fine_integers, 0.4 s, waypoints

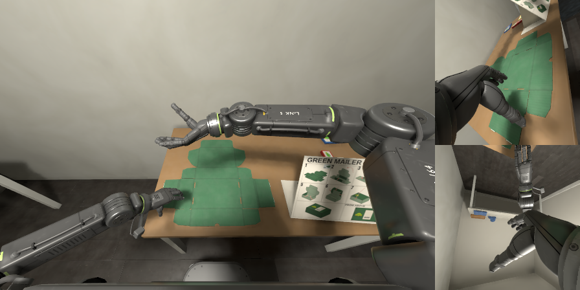R 447 138 457, 27 90 34, -50 43 -75, 81, tips 13 -10 103, 18 89 104, 3 90 105, -11 90 102, -24 88 86. L 349 184 121, 9 -11 -99, -64 75 -14, 81, tips 13 10 103, 18 -89 104, 3 -90 105, -11 -90 102, -24 -88 86. Base. Head 0 47. Camera 133 2 708, 68 0 -73, 0 -100 0
44666,13763,45689,-10993,5591,3124,8060,1262,-1049,10325,1772,8914,10421,332,8972,10523,-1054,9007,10212,-2368,8798,8568,34889,18437,12093,-10665,28966,-2100,8060,1267,1041,10328,1773,-8905,10425,337,-8955,10525,-1054,-9010,10211,-2367,-8788,8574,0,0,0,11,8200

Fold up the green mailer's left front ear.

52574,931,27944,-1101,21776,4188,8060,1252,-1034,10330,1776,8898,10428,330,8961,10529,-1056,8989,10218,-2367,8783,8577,34910,18393,12069,-10663,28968,-2095,8060,1267,1037,10330,1773,-8905,10425,337,-8955,10525,-1055,-9011,10210,-2367,-8788,8574,0,-9,-1,18,8198
